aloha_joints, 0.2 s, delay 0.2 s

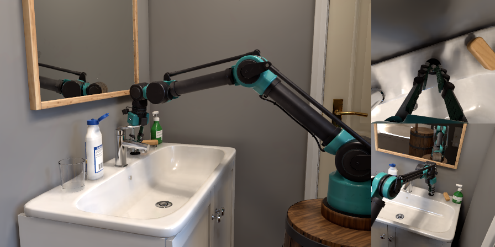R joints -34 53 103 -4 79 20, 953 450 873, 20 6 -98, 26 -97 0, 19. Camera -488 933 1228, 88 -45 -16, -45 -89 0
[-0.602, 0.916, 1.790, -0.068, 1.372, 0.349, 0.17]

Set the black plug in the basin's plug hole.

[-0.602, 0.907, 1.758, -0.068, 1.374, 0.349, 0.10]
